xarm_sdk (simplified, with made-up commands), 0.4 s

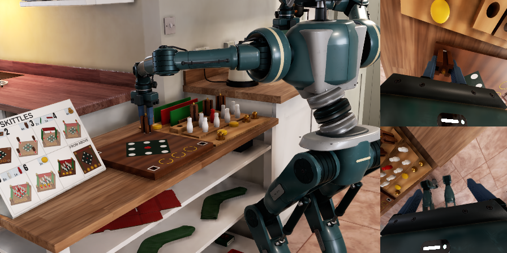R 389 -150 1049, 0 0 -100, 0 -100 0, 110. L 473 483 802, 0 0 -100, -90 -44 0, 33. Base. Camera -1104 1080 1295, 85 -43 -30, -46 -89 -4
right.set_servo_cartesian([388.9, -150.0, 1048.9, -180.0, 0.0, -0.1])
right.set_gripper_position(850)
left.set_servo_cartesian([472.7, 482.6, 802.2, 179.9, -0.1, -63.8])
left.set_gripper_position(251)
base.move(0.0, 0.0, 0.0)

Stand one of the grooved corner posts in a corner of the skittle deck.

right.set_servo_cartesian([389.0, -149.9, 1048.5, -180.0, 0.0, 0.0])
left.set_servo_cartesian([472.7, 482.5, 801.2, 179.8, -0.1, -63.8])
left.set_gripper_position(414)
base.move(-0.1, 0.0, 0.0)
